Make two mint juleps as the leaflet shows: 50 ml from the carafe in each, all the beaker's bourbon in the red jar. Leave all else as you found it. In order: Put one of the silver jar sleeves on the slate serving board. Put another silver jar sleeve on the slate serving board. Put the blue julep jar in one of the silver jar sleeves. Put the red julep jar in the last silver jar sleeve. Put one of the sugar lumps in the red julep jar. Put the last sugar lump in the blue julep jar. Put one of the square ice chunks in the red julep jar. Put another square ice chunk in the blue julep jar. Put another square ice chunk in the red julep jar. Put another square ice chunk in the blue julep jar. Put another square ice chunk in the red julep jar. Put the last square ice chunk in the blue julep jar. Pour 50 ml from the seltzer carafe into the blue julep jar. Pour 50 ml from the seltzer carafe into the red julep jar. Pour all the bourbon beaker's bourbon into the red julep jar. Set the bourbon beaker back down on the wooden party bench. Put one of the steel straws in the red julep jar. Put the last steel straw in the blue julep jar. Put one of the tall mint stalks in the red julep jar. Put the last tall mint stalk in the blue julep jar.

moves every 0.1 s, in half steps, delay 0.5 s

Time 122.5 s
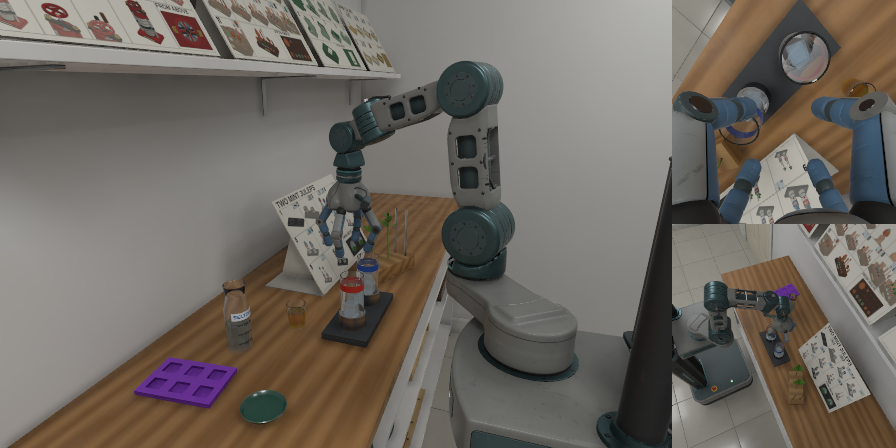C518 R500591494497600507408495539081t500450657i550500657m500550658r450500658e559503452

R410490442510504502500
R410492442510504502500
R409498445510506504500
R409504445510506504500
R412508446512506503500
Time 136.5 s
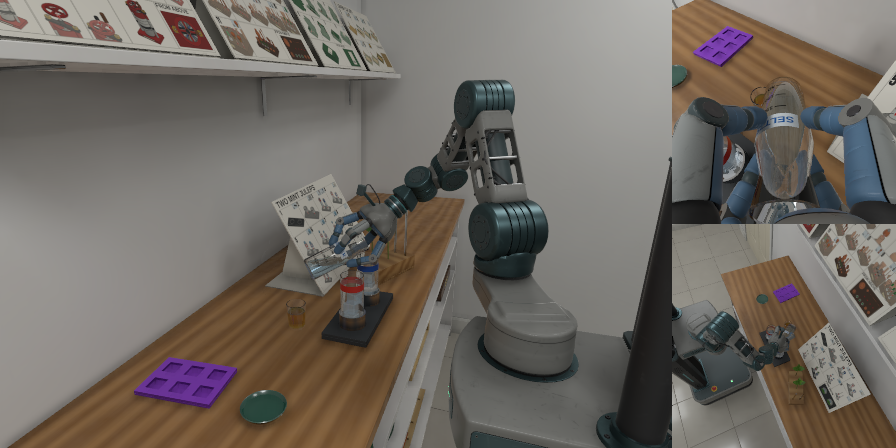C518 R502600502424561480524555580052t500464657i536500657m500535657r466500657e576510479

Ri459503477m503461479r535503482
Ri459503476m503461479r535503482
Ri459503476m503461479r535503482
Ri459503476m503461479r535503482
Ri459503477m503461479r535503482
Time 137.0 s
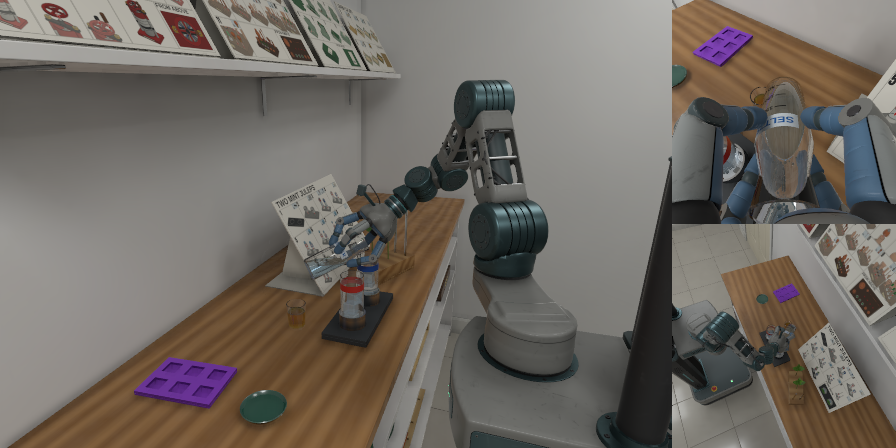C518 R502600502423561480524555580052t500464657i536500657m500535657r466500657e576510479

Ri459503477m503461479r535503482
R499490498i459503477m503461479r535503483
R500478496500498500500i459503476m503461479r535503482
R499470487500494500500i459503476m503461479r535503482
R494470476500490500500i459503476m503461478r535503482
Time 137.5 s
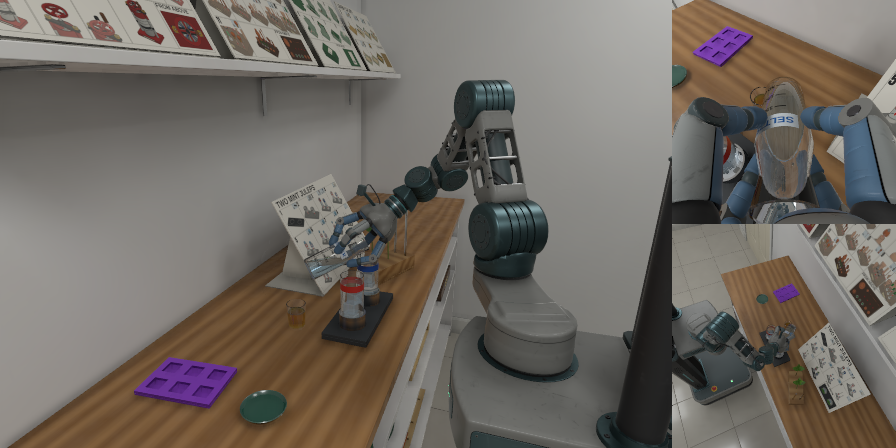C518 R502600502423561480524556580052t500464657i536500657m500535657r466500657e576510479

R489470459501486502500i459503477m503461479r535503483
R487470443501482502500i459503477m503461479r535503483
R485472433500480500500i459503477m503461479r535503483
R481478430500480500500i458503476m503461478r535503482
R479492431502480499500i458503476m503461478r535503482
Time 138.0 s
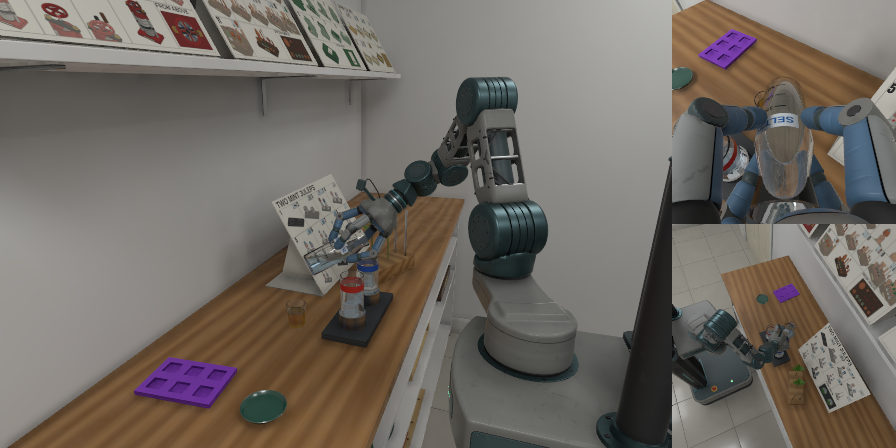C518 R502595500424562477521555581052t500464657i536500657m500535657r466500657e576508476

R481506430501480497500i459503476m503461478r535503482
R483516433501482497500i459503477m503461479r535503483
R484522442499484498500i459503477m503461479r535503483
R488526457499488498500i458503476m503461478r535503482
R493528473501490497500i458503476m503461478r535503482
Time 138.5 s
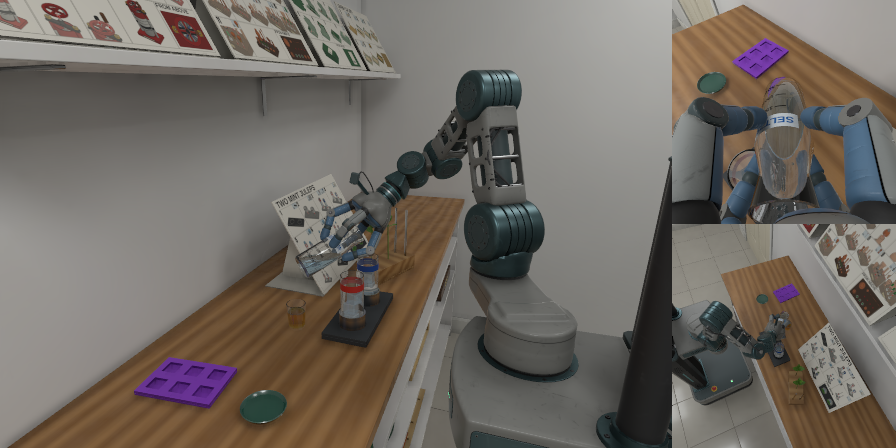C518 R498589483430562466507554584052t500464657i536500657m500535657r466500657e573505468

R498526486501494497500i459503476m503461478r535503482
R500524496i459503477m503461479r535503483
R502516499i459503477m503461479r535503483
Ri459503476m503461478r535503482
Ri458503476m503461478r535503482
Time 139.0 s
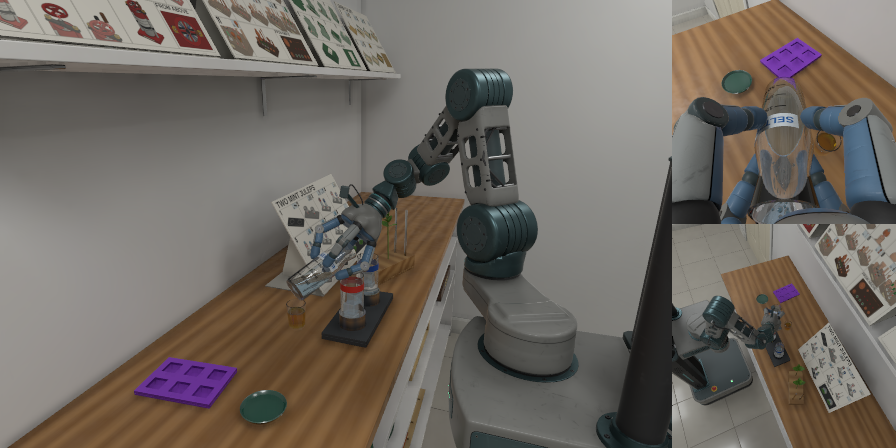C518 R494596469436564457498553584052t500464657i536500657m500535657r466500657e568505467

R500498500i459503476m503461478r535503482
Ri459503477m503461479r535503483
R500500500497498503500i459503477m503461479r535503483
R500504500494498507500i459503476m503461478r535503482
R501504502491498510500i458503476m503461478r535503483
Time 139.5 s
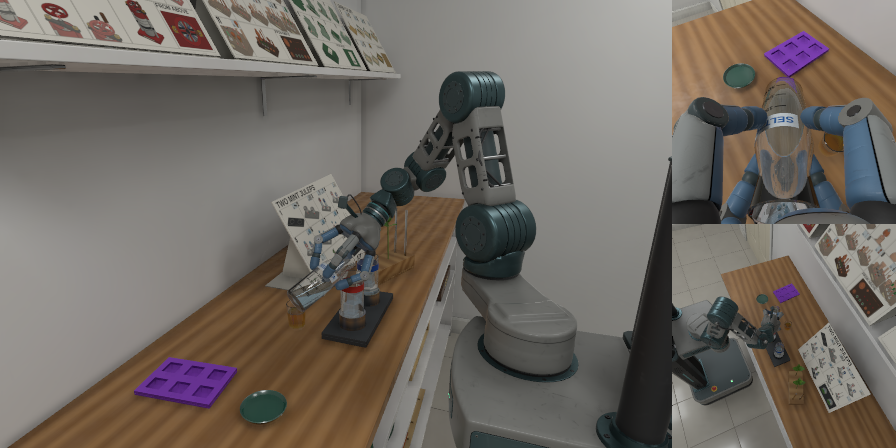C518 R494599468437565457497553585052t500464657i536500657m500535657r466500657e566506469

R501500502488500514500i459503476m503461478r535503483
R503496503487500516500i459503477m503461479r535503483
R503492503488500518500i459503477m503461479r535503483
R503492501488500518500i459503476m503461478r535503483
R503492501486500519500i459503476m503461478r534503483
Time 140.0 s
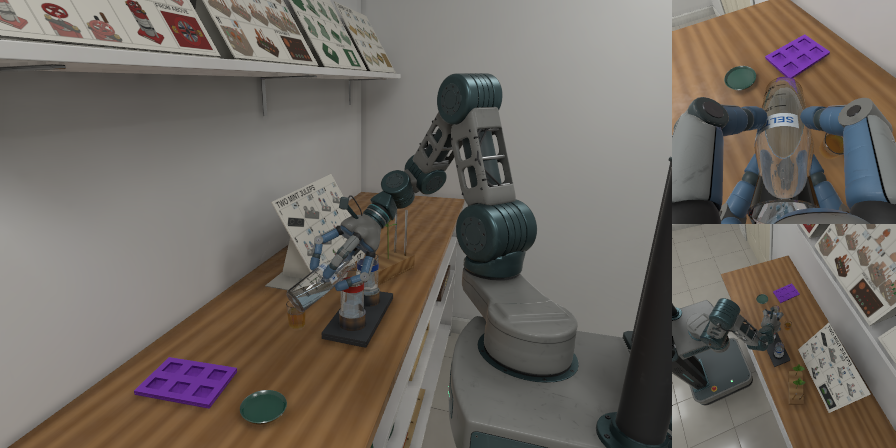C518 R494600468435561454494556583052t500464657i536500657m500535657r466500657e565508473

R503492503485500517500i459503476m503461478r534503483
R503490503487500516500i459503477m503461478r534503483
R503490501491500515500i459503477m503461478r534503483
R503492501493500509500i459503477m503461478r534503483
Ri459503477m503461478r534503483
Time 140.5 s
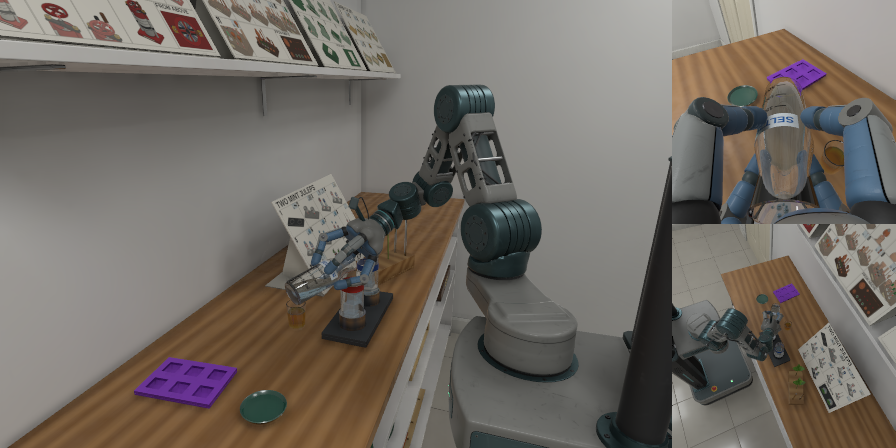C518 R494598469427545448485563576052t500464657i536500657m500535657r466500657e566514484

R502498499497500503500i459503477m503461478r534503483
Ri459503477m503461478r534503483
R500498500i459503477m503461478r534503483
Ri459503477m503461478r534503483
R500498500499500503500i459503477m503461478r534503483
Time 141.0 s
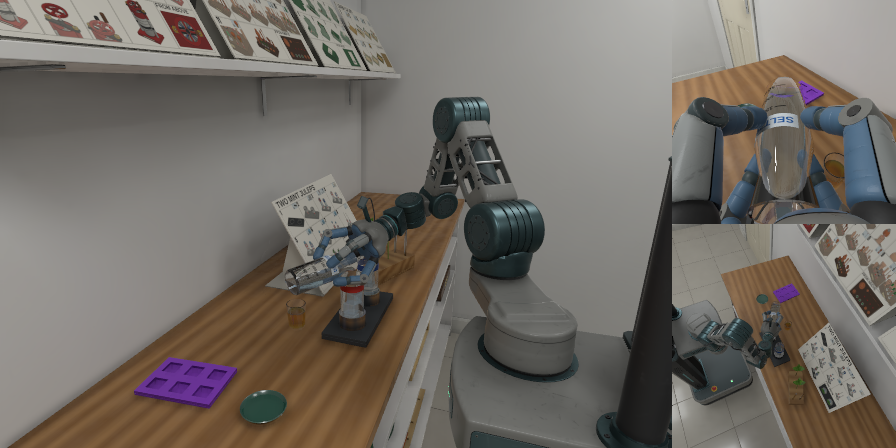C518 R495596469423534445478567571052t500464657i536500657m500535657r466500657e568519491

Ri459503477m503461478r534503483
Ri459503477m503461478r534503483
R500498500498500501500i459503477m503461478r534503483
Ri459503477m503461478r534503483
R502498499499500503500i459503477m503461478r534503483
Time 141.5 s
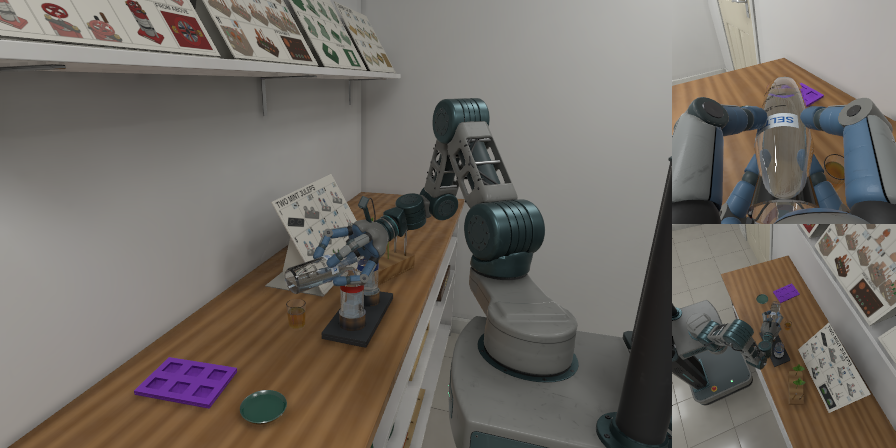C518 R494596469423532445477567571052t500464657i536500657m500535657r466500657e568520491

R502496499499500503500i459503477m503461478r534503483
R502496499499500503500i459503477m503461478r534503483
R500498500499500503500i459503477m503461478r534503483
Ri459503477m503461478r534503483
R500498500499500503500i459503477m503461478r534504483
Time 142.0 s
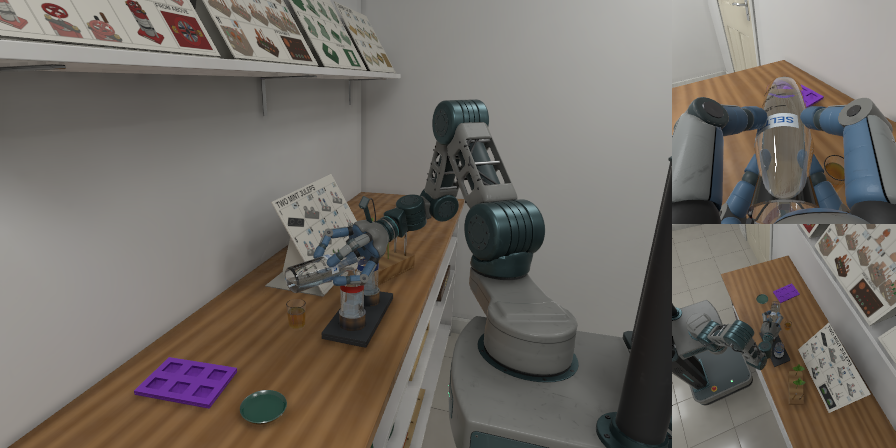C518 R495596469422531445477567570052t500464657i536500657m500535657r466500657e568520492

R500498500497500503500i459503477m503461478r534504483
Ri459503477m503461478r534504483
Ri459503477m503461478r534504483
R502498499498500501500i459503477m503461478r534504483
Ri459503477m503461478r534504483
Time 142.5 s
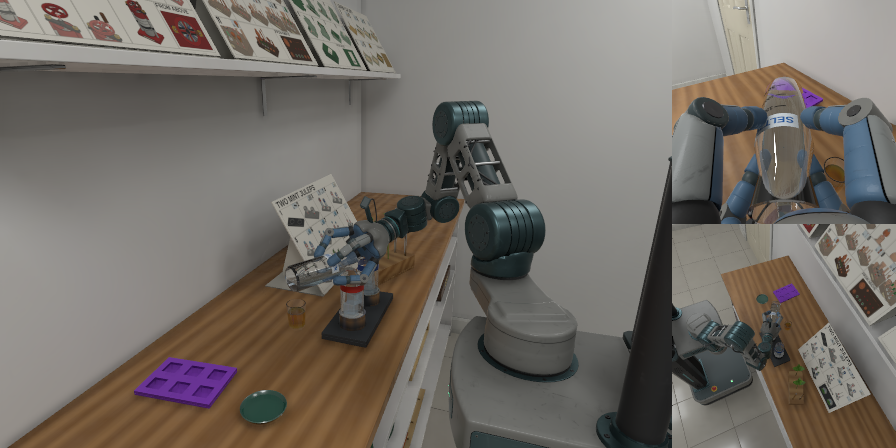C518 R495595469422529445475567570052t500464657i536500657m500535657r466500657e568521493

R501498502499500503500i459503477m503461478r534504483
R501498502499500503500i459503477m503461478r534504483
Ri459503477m503461478r534504483
R502498499499500503500i459503477m503461478r534504483
Ri459503477m503461478r534504484
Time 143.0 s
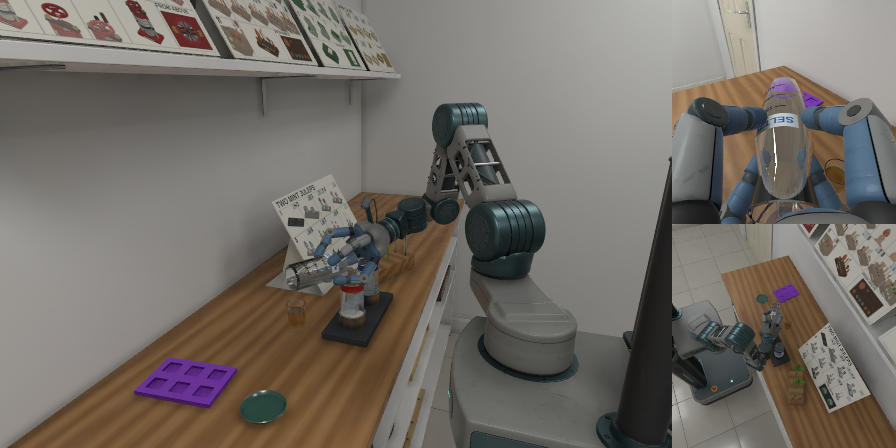C518 R495595469422527444475568569052t500464657i536500657m500535657r466500657e568522494

R500498500499500503500i459503477m503461478r534504484
R500498500i459503477m503461478r534504484
R500498500496500502500i459503476m503460478r534504483
Ri459503476m503460478r534504483
R500498500500500500500i459503477m503460478r534504483
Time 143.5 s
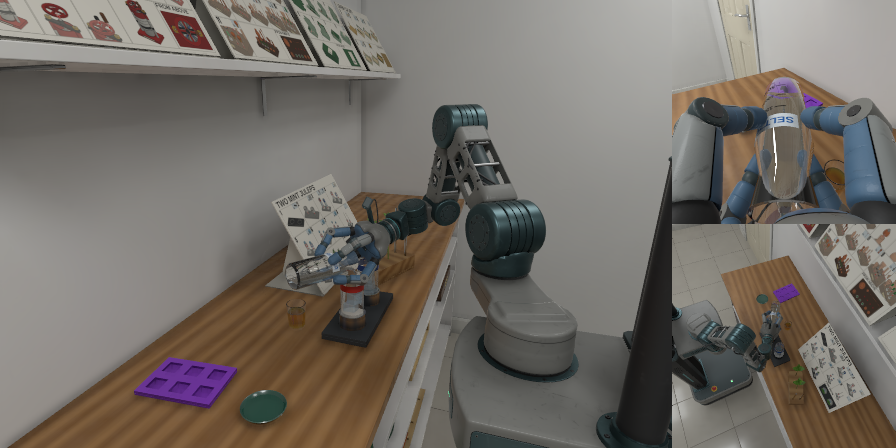C518 R495595469421525444474568568052t500464657i536500657m500535657r466500657e568523495

R499502498508500492500i459503477m503461478r534504483
R497508497513500484500i459503477m503461478r534504483
R496512495515500479500i459503477m503461478r534504484
R494514496517500478500i459503477m503460478r534504484
R496512495517500478500i459503476m503460478r534504483
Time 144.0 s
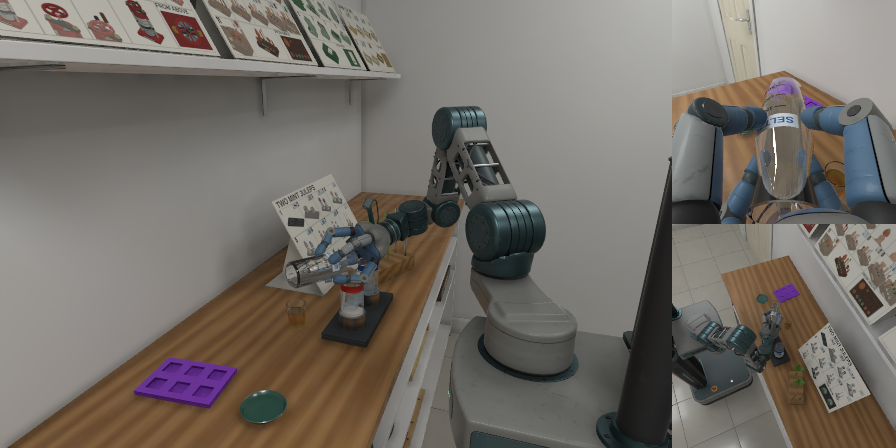C518 R495595470421524444473569567052t500464657i536500657m500535657r466500657e568523495

R497508497516500480500i459504477m503460478r534504484e501470452
R499502498508500488500i459504476m503461478r534504483
Ri459504476m503461478r534504483
Ri459504477m503460478r534504484
Ri459504477m503460478r534504484
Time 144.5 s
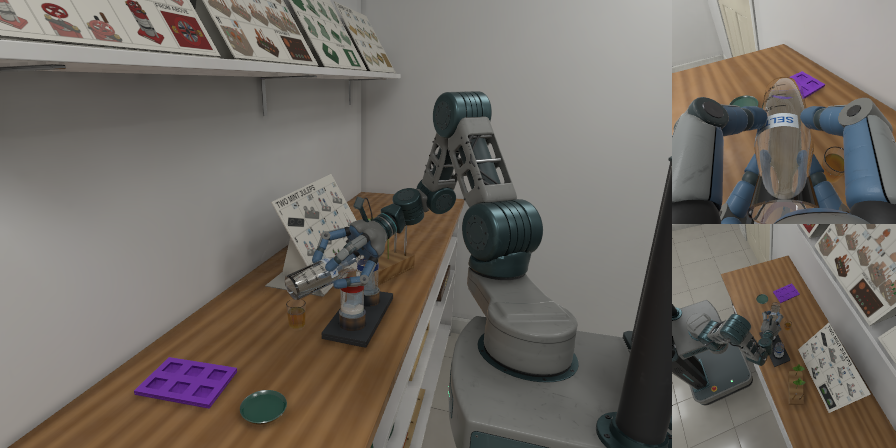C518 R494598469427545448485563576052t500464657i536500657m500535657r466500657e566514484

Ri459504477m503460478r534504484
Ri459504477m503461478r534504484
Ri459504477m503461478r534504484
Ri459504477m503460478r534504484
Ri459504477m503460478r534504484
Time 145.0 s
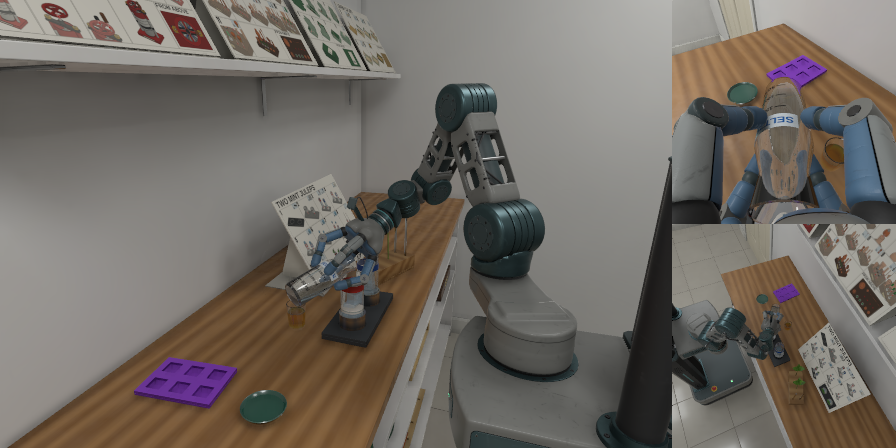C518 R494599469430551450489561578052t500464657i536500657m500535657r466500657e567512480

Ri459504477m503460478r534504484
Ri459504477m503461478r534504484
Ri459504477m503461478r534504484
Ri459504477m503460478r534504484
Ri459504477m503460478r534504484
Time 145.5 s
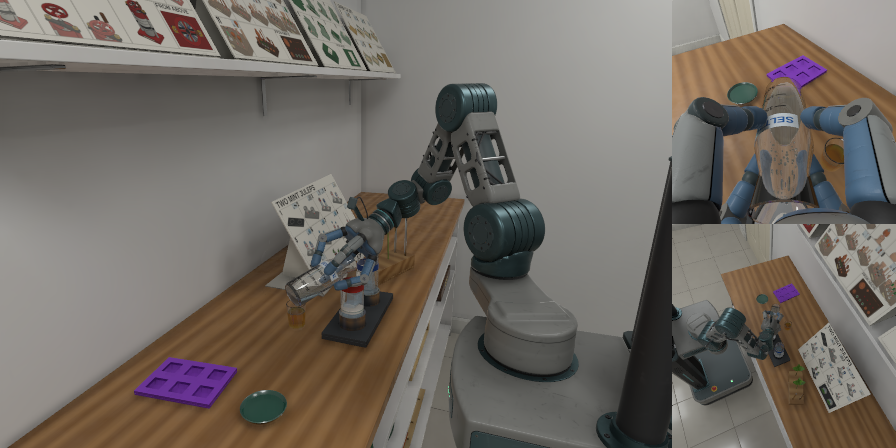C518 R494599469430551450489561578052t500464657i536500657m500535657r466500657e567512480

Ri459504477m503460478r534504484
Ri459504477m503461478r534504484
Ri459504477m503461478r534504484
R500492500i459504477m503460478r534504484
R500482500502498499500i459504477m503460478r534504484
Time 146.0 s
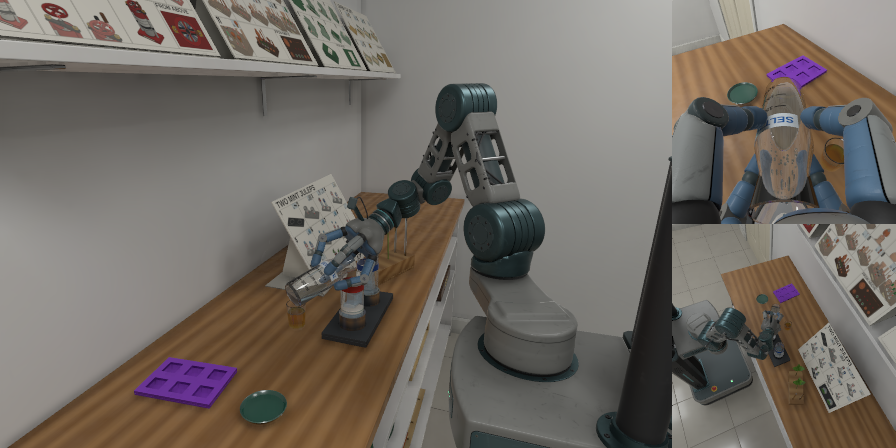C518 R494599469430551450489561578052t500464657i536500657m500535657r466500657e567512480

R495476498506494499500i459504477m503460478r534504484
R488476497510490498500i459504477m503461478r533504484
R478478494514486496500i459504477m503461479r533504484
R469480494517482495500i459504476m503461478r533504484
R462482488521480493500i459504476m503460478r533504484
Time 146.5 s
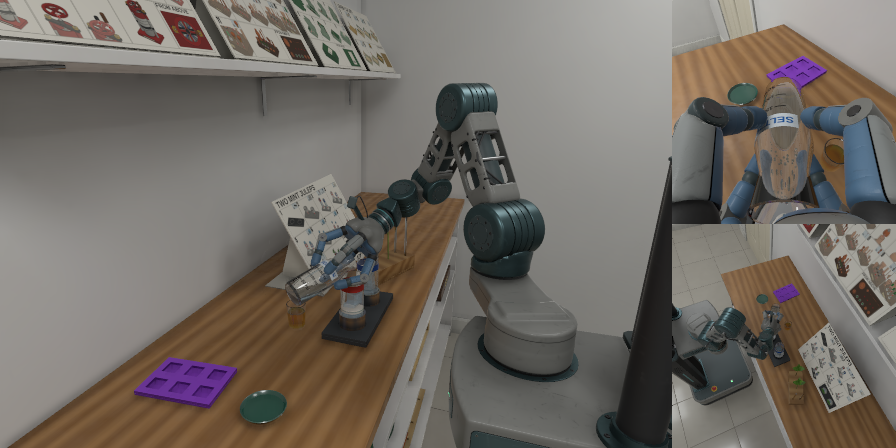C518 R494597469430551450488561579052t500464657i536500657m500535657r466500657e567511479

R456484488525478494500t500524489i459504476m503460478r533504484
R453484487527478493500i459504476m503461478r533504484
R451486488529478492500i459504477m503461478r533504484
R450488489529480492500i459504477m503460478r533504484
R450490489531480491500i459504477m503460478r533504484
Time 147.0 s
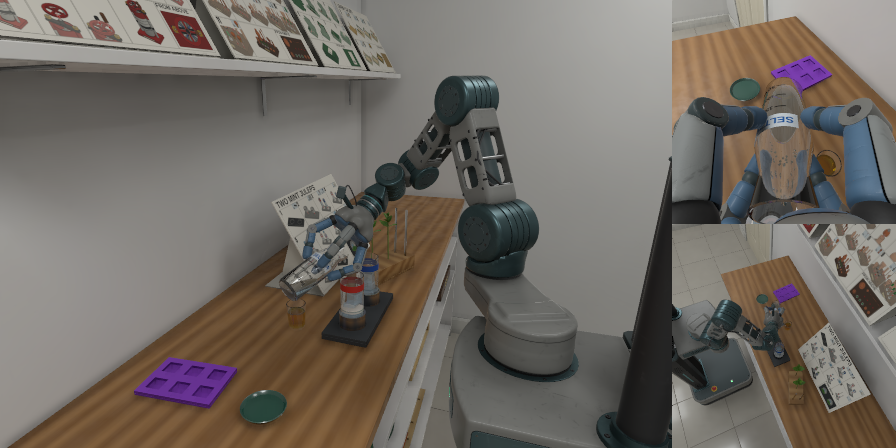C518 R488592467440561449480550584052t500464657i536500657m500535657r466500657e563507471

R451494488531480491500i459504477m503460478r533504484
R452498490531480491500i459504477m503460478r533504484
R452502490530482489500i459504477m503460478r533504484
R451506492530482489500i459504477m503460478r533504484
R453510492532482489500i459504477m503460478r533504484
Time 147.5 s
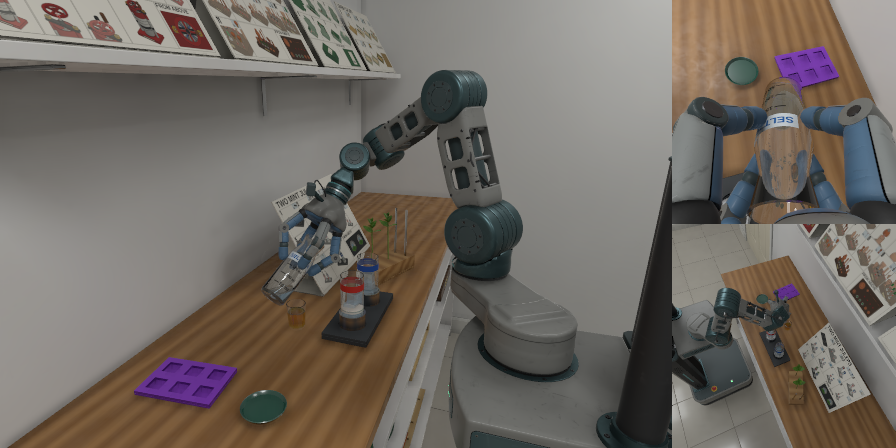C518 R476590465455578457465529589052t500464656i536500657m500535657r466500657e554505462

R456514493532480489500i459504477m503460478r533504484
R456516495529480488500i459504477m503460478r533504484
R457520496529480488500i459504477m503460478r533504484
R459522496529480488500i459504477m503460478r533504484
R460522493529480488500i459504477m503460478r533504484
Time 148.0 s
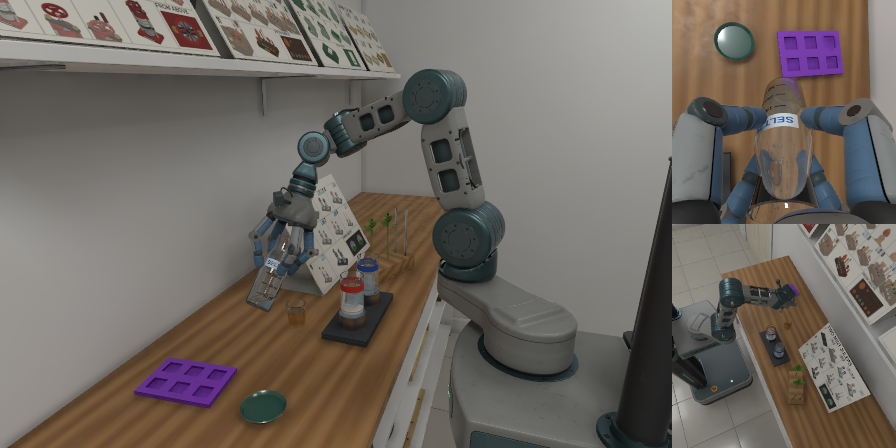C518 R463592463470592474452509587052t500464656i536500657m500535657r466500657e543506456

R461524495529478488500i459504477m503460478r533504484
R463528494529476488500i459504477m503460478r533504484
R466530493530476489500i459504477m503460478r533504484
R469532494528476490500i459504477m503460478r533504484
R476532495525478492500i459504477m503460478r533504485
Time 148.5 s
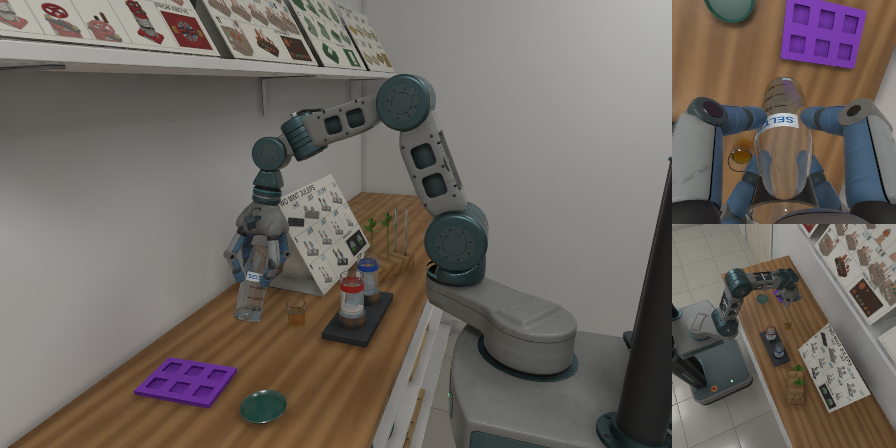C518 R453597462484599495436494577052t500464656i536500657m500535657r466500657e529508449

R483532496521480493500i459504477m503460478r533504485
R490526498518482497500i459504477m503460478r533504485
R496522500514486498500i459504477m503460478r533504484
R499526503510492498500i459504477m503460478r533504484
R500530500506496498500i459504477m503460478r533504484
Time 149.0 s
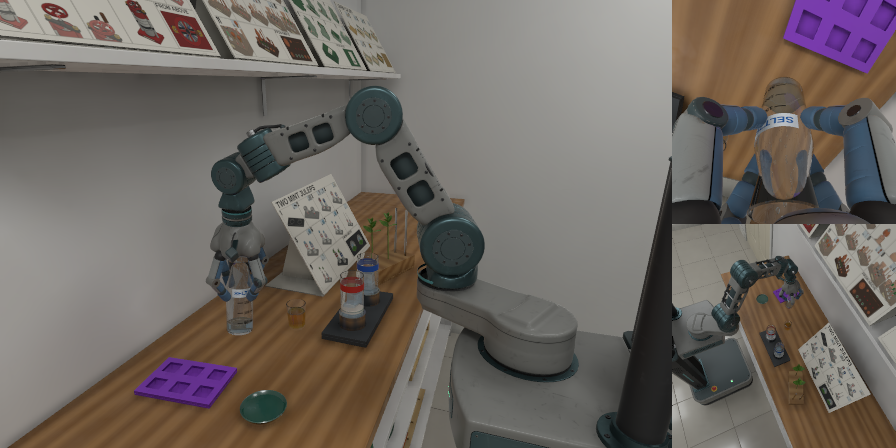C518 R444605461493598516420485559052t500464656i536500657m500535657r466500657e514513440

R500530500i459504477m503460478r533504484
R502528499i459504477m503460478r533504485
R503518501i459504477m503460478r533504485
R502508499t500524490i459504477m503460478r533504484
R500500500i459504477m503460478r533504484
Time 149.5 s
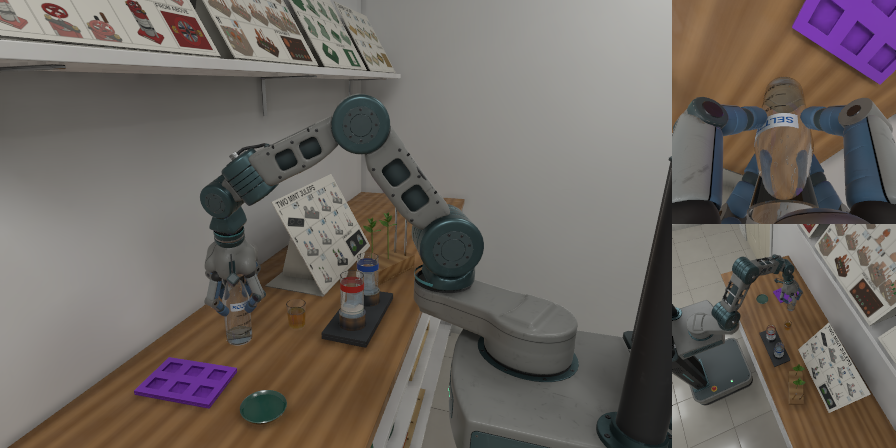C518 R442612461494596526414481548052t500464656i536500657m500535657r466500657e509516436

Ri459504477m503460478r533504485
Ri459504477m503460478r533504485
R500502500t500516494i472503487m502472487r522503491
Rt500504499i493501498m501493498r505501499
Rt500498500i502500500m500502500r498500500
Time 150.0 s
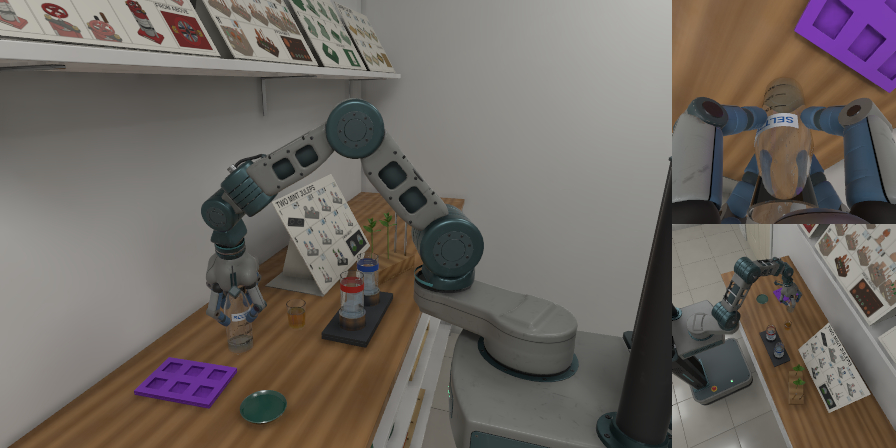C518 R443616461494596526414481548052t500464656i536500657m500535657r466500657e507517436

Rt500497500i503500500m500504500r496500500
Rt500494500i507500500m500508500r491500500
Rt500491500i509500500m500511500r489500500
Rt500493501i507500500m500508500r491500500
Rt500497501m500504500r496500500
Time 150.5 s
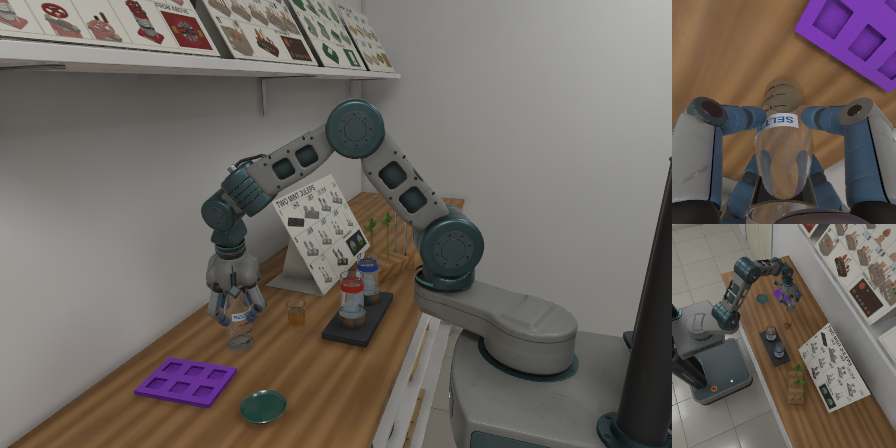C518 R443616461493596526414481548055t500462657i538500657m500536657r465500657e507517436

R500490500i501500500
R500466500
R500442500
R500424500
R501420502
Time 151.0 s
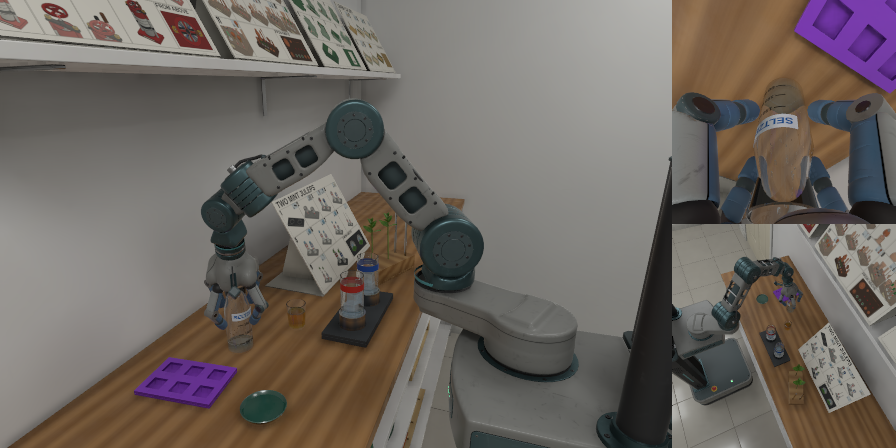C518 R443617461494596526414481548074t500453657i547500657m500546657r453500657e507517436

R500422500
R500436500
R500464500
R500488500
hold
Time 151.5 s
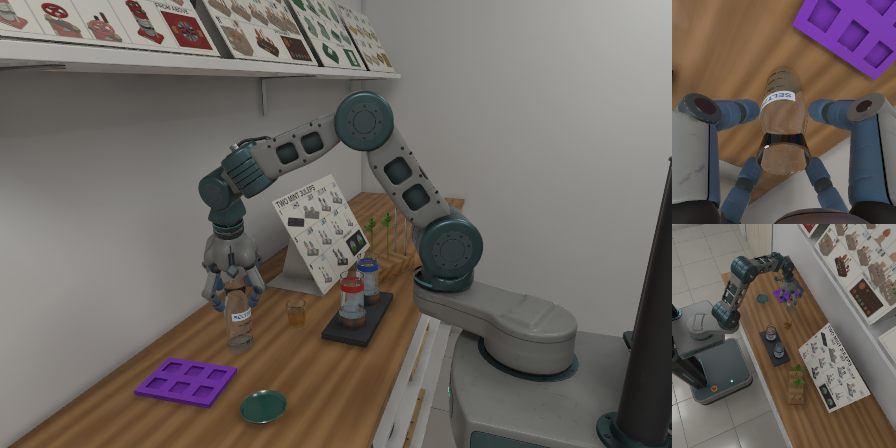C518 R443602461493596526414481548074t500454658i547500657m500546657r453500657e512513435

hold
R501482502500498500500t500503500i498500500m500498500r502500500
R504464505498494496500t500504499i495500499m500495499r505500499
R523458518496488491500t500512497i482500496m500482496r518500496
R543468536495480483500t500504499i494500499m500495499r506500499
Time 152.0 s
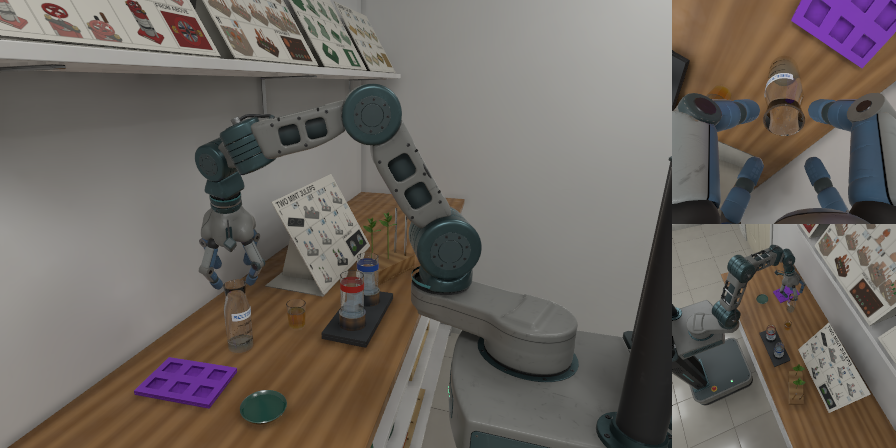C518 R443593461493596526414481548074t500454658i547500657m500546657r453500657e514511434

R561488552493476479500t500512497i483500495m500483495r517500495
R568512554494472476500t500495502i507500502m500507502r493500502e521500534
R564540549495472474500
R559562542495472474500
R548578536496472476500
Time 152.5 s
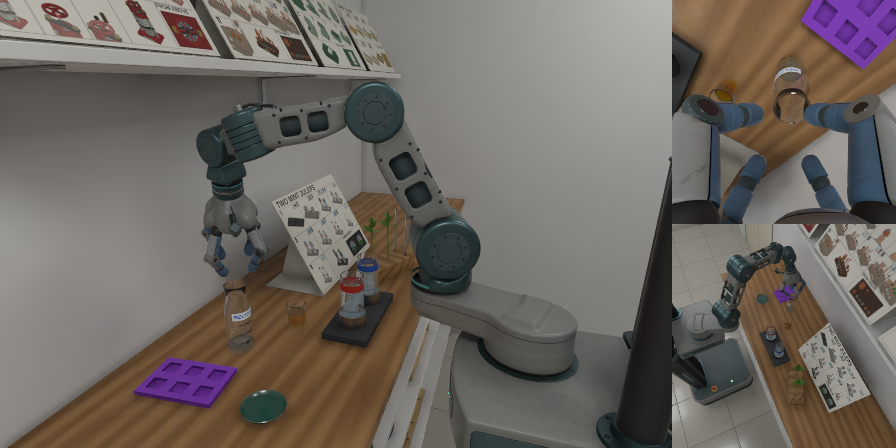C518 R447586465497597523409488540054t500462656i536500655m500535655r465500655e516510436

R543582530499472477500
R534570523500476478500
R523552514500482485500
R512528508
R505508502501498497500
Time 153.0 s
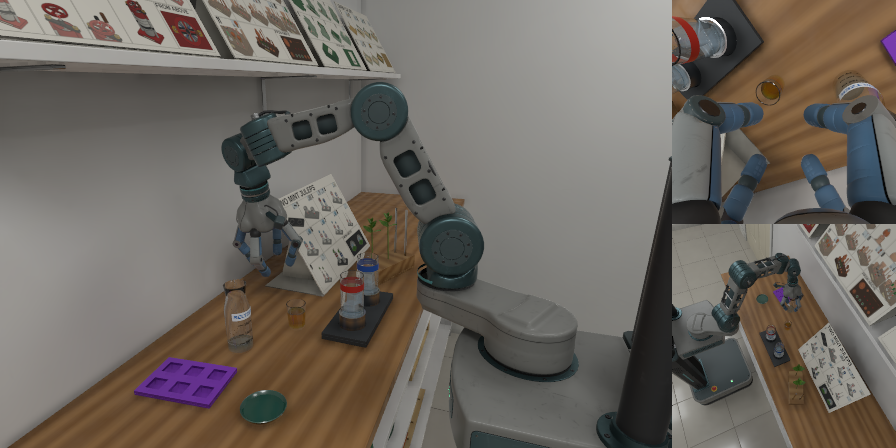C518 R464597476513597520402510516065t500458658i542500657m500542657r459500657e518511443

hold
hold
hold
R507526506
R514554512
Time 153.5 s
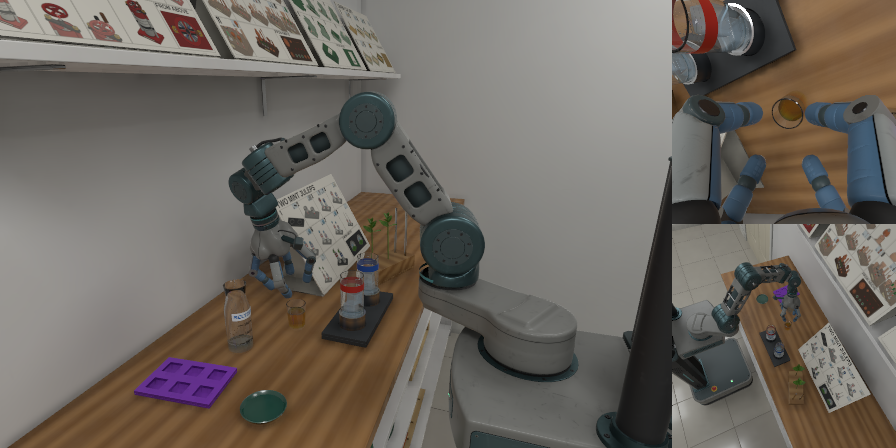C518 R470608480522595522402522503065t500458658i542500657m500542657r458500657e514514445

R516568513
R512568508
R506560504
R503548501
R500526500
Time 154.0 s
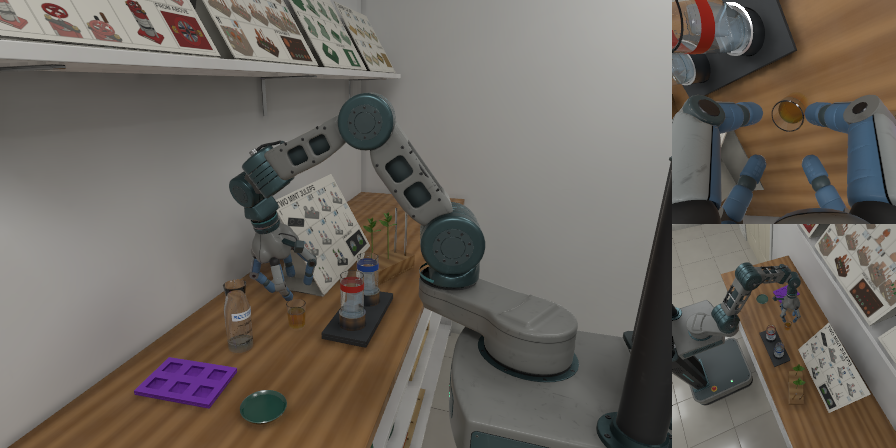C518 R471614481522595522403522503066t500457658i542500657m500542657r458500657e513516447

R500508500
R500500500
hold
hold
Rt500505500i496500500m500496500r504500500
